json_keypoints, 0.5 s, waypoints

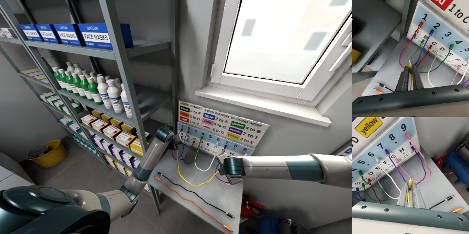R 562 -93 1010, 46 -2 -89, -68 -65 -34, 12. L 604 220 1010, 43 -6 -90, 49 -82 29, 12. Base. Camera 135 32 1673, 73 29 -61, 37 -93 0
{"right": {"points": [506.6, -91.4, 1116.4, 572.7, -82.7, 1015.3, 550.7, -103.9, 1004.3]}, "left": {"points": [551.8, 227.3, 1118.4, 611.6, 207.1, 1015.1, 595.9, 233.5, 1005.8]}, "base": [0.0, 0.0, 0.000]}

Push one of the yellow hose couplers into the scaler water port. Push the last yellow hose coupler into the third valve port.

{"right": {"points": [645.1, -26.5, 1132.9, 701.3, -3.5, 1028.9, 697.1, -22.7, 1024.4]}, "left": {"points": [671.2, 157.8, 1139.6, 721.1, 140.5, 1031.4, 722.0, 160.9, 1030.4]}, "base": [-0.1, 0.0, 0.000]}
